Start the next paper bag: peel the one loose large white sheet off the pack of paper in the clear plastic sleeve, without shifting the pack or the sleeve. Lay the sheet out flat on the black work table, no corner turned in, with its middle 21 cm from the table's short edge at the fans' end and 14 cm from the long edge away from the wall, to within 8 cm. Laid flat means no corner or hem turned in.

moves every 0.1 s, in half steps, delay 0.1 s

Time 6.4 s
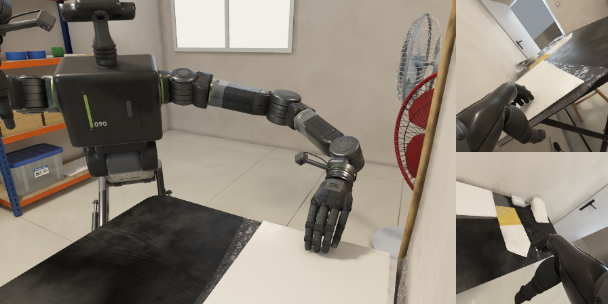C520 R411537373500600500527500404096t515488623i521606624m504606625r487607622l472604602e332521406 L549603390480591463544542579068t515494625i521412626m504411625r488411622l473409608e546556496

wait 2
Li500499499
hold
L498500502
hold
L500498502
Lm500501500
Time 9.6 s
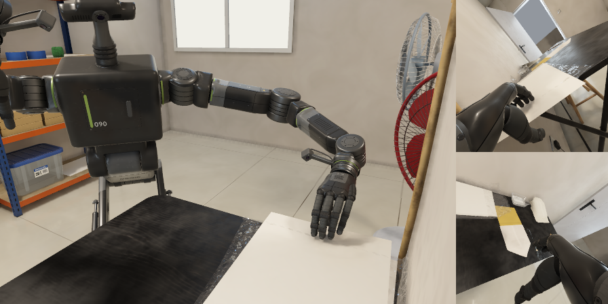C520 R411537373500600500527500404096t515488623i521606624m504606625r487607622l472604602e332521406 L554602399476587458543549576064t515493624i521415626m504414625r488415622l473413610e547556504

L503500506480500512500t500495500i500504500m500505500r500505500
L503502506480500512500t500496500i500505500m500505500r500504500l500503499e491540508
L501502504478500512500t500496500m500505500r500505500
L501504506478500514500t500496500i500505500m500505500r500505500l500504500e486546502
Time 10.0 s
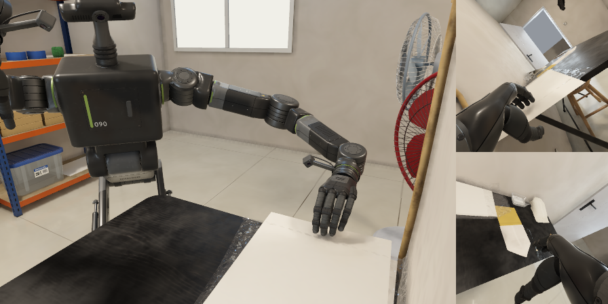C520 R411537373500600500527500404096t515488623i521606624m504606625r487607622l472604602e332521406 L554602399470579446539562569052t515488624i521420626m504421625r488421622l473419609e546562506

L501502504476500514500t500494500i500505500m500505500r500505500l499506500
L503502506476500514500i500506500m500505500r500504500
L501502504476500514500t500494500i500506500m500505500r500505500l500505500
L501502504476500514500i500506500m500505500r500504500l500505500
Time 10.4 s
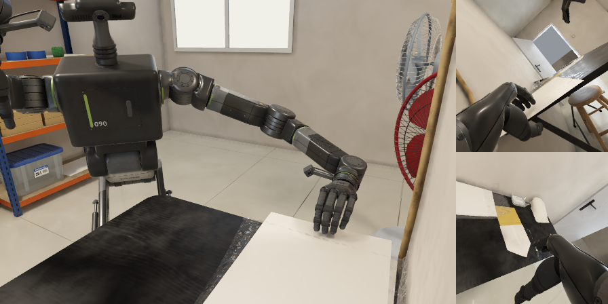C520 R411537373500600500527500404096t515488623i521606624m504606625r487607622l472604602e332521406 L554603400462564433532577556038t515481625i521428626m504428625r488428622l472426609e542573505

L501500504476500514500t500496500i500506500m500505500r500505500l500505500
L503500506478500512500t499496500i500505500m500505500r500504500l500505500
L501500506478500512500t499495500i500506500m500505500r500505500l500505500
L501498506478500512500t500495500m500505500r500504500l500504500
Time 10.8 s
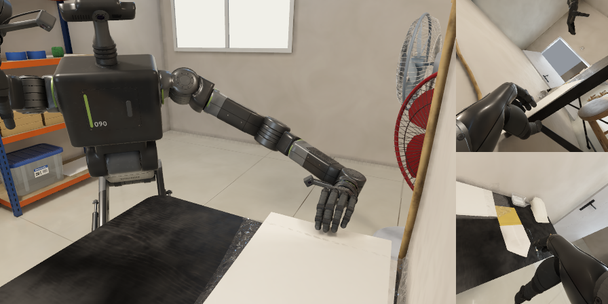C520 R411537373500600500527500404096t515488623i521606624m504606625r487607622l472604602e332521406 L555602400458550424525587543026t515476625i521435626m504434625r488434622l472432609e538581503

L501498506480500514500t500495500i500505500m500505500r500505500l500505500e472540476
L503498504482500511500t500495500m500504500r500504500
L500502502484500511500t500495500i500505500m500505500r500505500l501505500
L498498500483500509500t500495500m500504500r500504500l501504500
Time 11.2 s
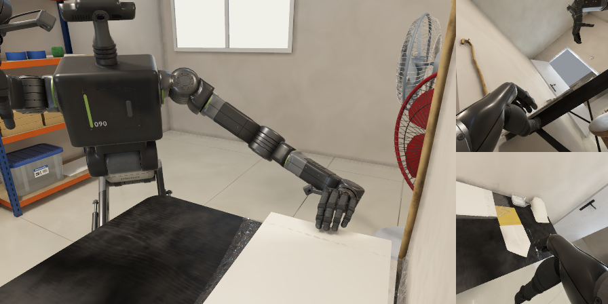C520 R411537373500600500527500404096t515488623i521606624m504606625r487607622l472604602e332521406 L555602400455536418518593531014t515469625i521441626m504440625r488440622l472438609e533587498

L498498500487500506500t500495500l500503500e484516476
L498496500492500503500t500497499i500502499
Lt500494498i500503498m500502499
Lt500498500i500500499m500501500
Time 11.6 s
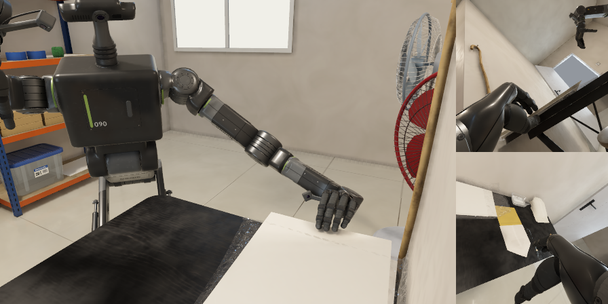C520 R411537373500600500527500404096t515488623i521606624m504606625r487607622l472604602e332521406 L554602400454530417515596526005t515464624i521445625m504443625r488443622l472441609e531590495

Li500501501m500503500r500503500l500503500
Lt500498501i500502501m500504500r500505500l500505500
Lt500496500i500504500m500505500r500505500l500505500
Lt500495500i500506500m500505500r500505500l501505500
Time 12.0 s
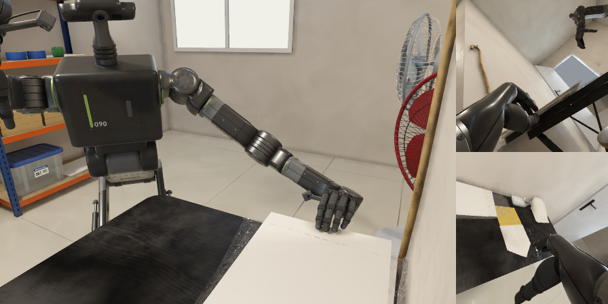C520 R411537373500600500527500404096t515488623i521606624m504606625r487607622l472604602e332521406 L554602400453530417515596526001t515462624i521446626m504447625r488446622l472444609e531590495

Lt500495500m500505500r500505500l501505500
Lt500493500i500506499m500505500r500505500l500505500
Lt500493499i500504499m500503499
Lt500491497i499506498m500504498
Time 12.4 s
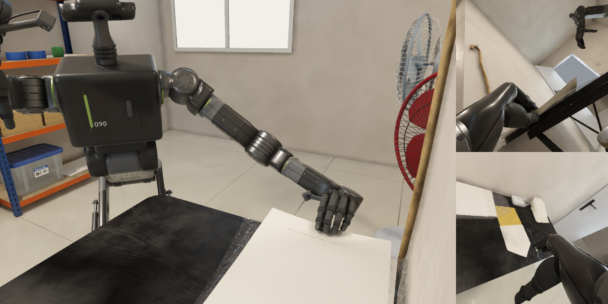C520 R411537373500600500527500404096t515488623i521606624m504606625r487607622l472604602e332521406 L554602400453530417515596526000t515461626i521448626m504450627r488452622l472451609e531590495

Lt501489496i499507497m500505497
L498494500i499507498
L496486501502500500500
L492474501508500497500e502506526
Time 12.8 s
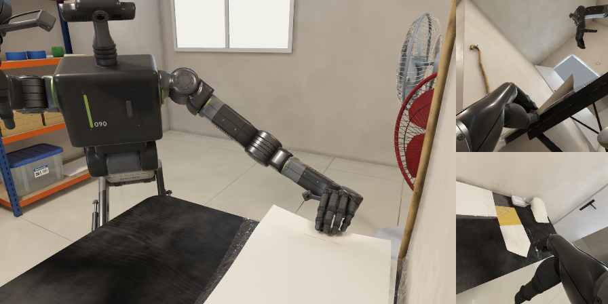C520 R411537373500600500527500404096t515488623i521606624m504606625r487607622l472604602e332521406 L554601400453530417515595526000t515461626i521448626m503450626r488453622l472451609e531590495

L486464500511500494500e502508536
L484458501511500492500e502506536
L482458501511500492500e503502532
L486468502507500495500e502502522
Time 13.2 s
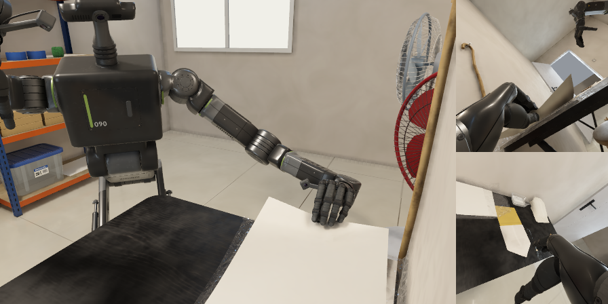C520 R411537373500600500527500404096t515488623i521606624m504606625r487607622l472604602e332521406 L551594400455538419519592533000t515461626i521449626m503450626r488453622l472451609e532591502

L492480501504500497500e500502512
L496490503502500500500e499502504
Le500502502
hold
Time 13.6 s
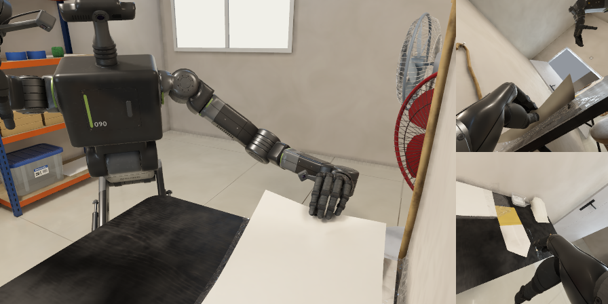C520 R411537373500600500527500404096t515488623i521606624m504606625r487607622l472604602e332521406 L550592400455541420520591535000t515461626i521449626m503450626r488453622l472451609e532591504

hold
L500498500
hold
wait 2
L491498506
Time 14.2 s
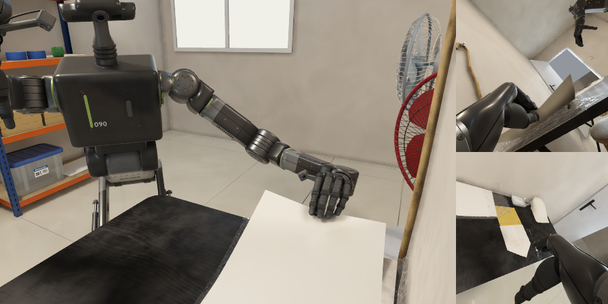C520 R411537373500600500527500404096t515488623i521606624m504606625r487607622l472604602e332521406 L550592400455541420520591535000t515461626i521449626m503450626r488453622l472451609e532591504

L480498512e491514518
L461496521502502498500e481528532
L446496528504502497500e471536542
L431498534506502497500e471534558
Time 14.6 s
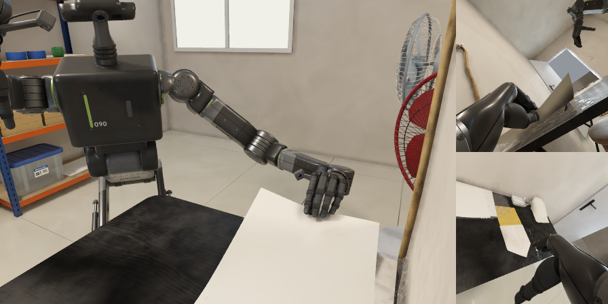C520 R411537373500600500527500404096t515488623i521606624m504606625r487607622l472604602e332521406 L547592402455541421521591536000t515461626i521449626m503450626r488453622l472451609e530593507

L422496540506500497500e475522569
L414498543506502497500e480514574
L414496543504502497500
L416498541506504497500
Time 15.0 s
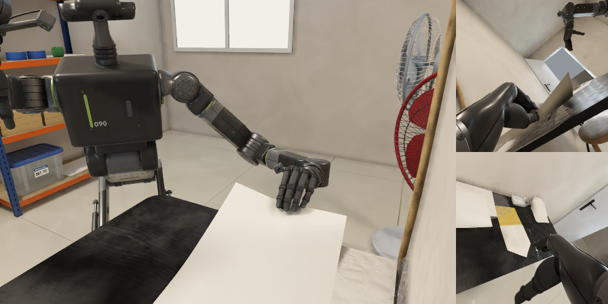C520 R411537373500600500527500404096t515488623i521606624m504606625r487607622l472604602e332520407 L531591409456546423523589539000t515461626i521449626m503450626r488453622l472451609e524598520

L416498541506504497500
L416496541506502497500
L416498541506502497500e486492559
L413500539506502497500e489488557
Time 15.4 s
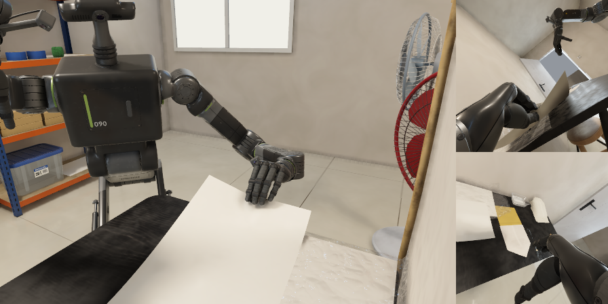C520 R411537373500600500527500404096t515488623i521606624m504606625r487607622l472604602e332521406 L515591416456550425526587542000t515461626i521449626m503450626r488453622l472451609e520599532

L413502537506504497500e488488549
L412506531506504497500e487492541
L413510525e491492530
L420518516504502497500e495494519
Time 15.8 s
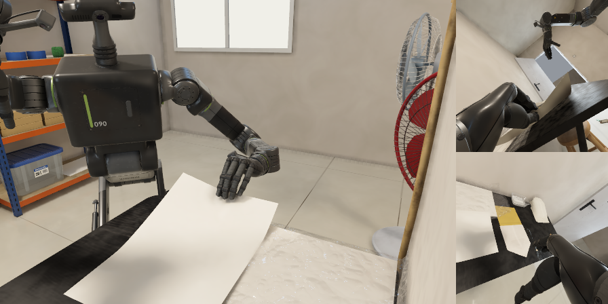C520 R410537373500600500527500404096t515488623i521606624m504606625r487607622l472604602e332521406 L495592424456554428529584546000t515461626i521449626m503450626r488453622l472451609e517597544

L430518508504502497500
L447514501504502497500
L458514501
L472510501502500500500
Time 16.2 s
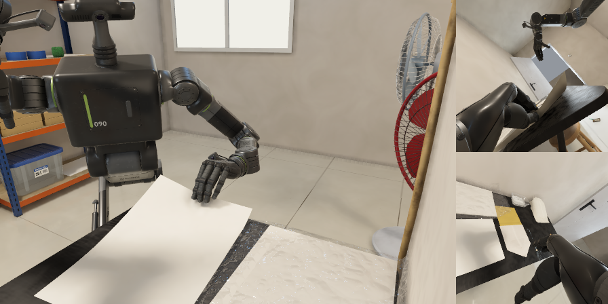C520 R410537373500600500527500404096t515488623i521606624m504606625r487607622l472604602e332521406 L482596425456556430530583548000t515461626i521448626m503450626r488453622l472451609e517596545

L482506501502500500500
hold
L498500500
hold
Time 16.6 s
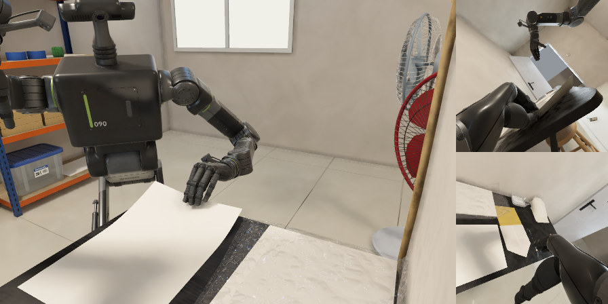C520 R410537373500600500527500404096t515488623i521606624m504606625r487607622l472604602e332521406 L479597425456557431531582548000t515461626i521448626m503450626r488453622l472451609e518596545

hold
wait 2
L504500499
hold
L502500498
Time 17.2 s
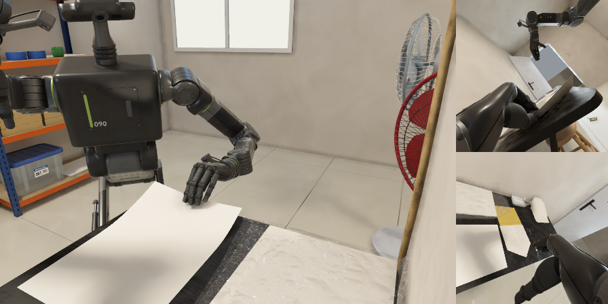C520 R410537373500600500527500404096t515488623i521606624m504606625r487607622l472604602e332521406 L479597425456557431531582548000t515461626i521448626m503450626r488453622l472451609e518596545

hold
L500500500
hold
hold
L502498502t501491497i500505498m501502498r500498500l500498500
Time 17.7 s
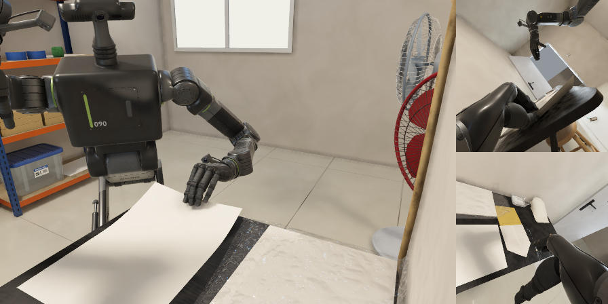C520 R410537373500600500527500404096t515488623i521606624m504606625r487607622l472604602e332521406 L479597425456557431531582548000t515461626i521448626m503450626r488453622l472451609e518596544

L502496502t500499499i500497500m500494500r499492500l499492501
L503494504t500509499i500488500m500488499r499480502l499481501
L503492504t500512499i499487499m500487499r500486500l500484500
L505494507500502500500t500511500i500488500m501488500r501492499l501491499
